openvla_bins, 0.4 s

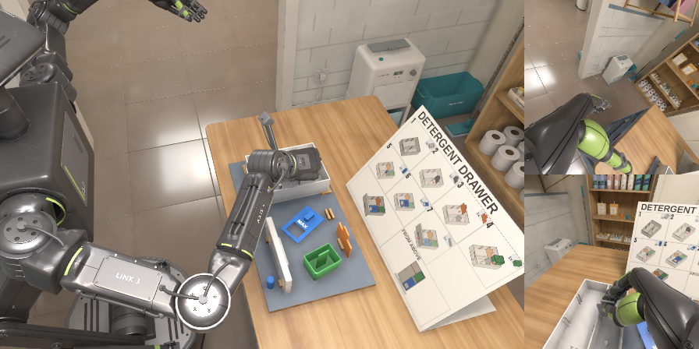R 92 -33 1015, -9 9 99, 98 -17 11, 0, tips 16 38 124, 24 52 125, 7 52 125, -10 43 56, -22 42 51. L -189 -456 1124, 74 65 14, -22 43 -87, 96, tips 15 12 123, 21 -106 124, 4 -106 125, -13 -107 122, -28 -104 102. Base. Camera 892, 0 -63 -78

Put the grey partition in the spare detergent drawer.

129 135 129 146 125 130 0 128 128 128 128 128 128 128 128 128 128 128 128 128 128 128 128 128 128 128 128 128 255 128 128 128 128 128 128 128 128 128 128 128 128 128 128 128 128 128 128
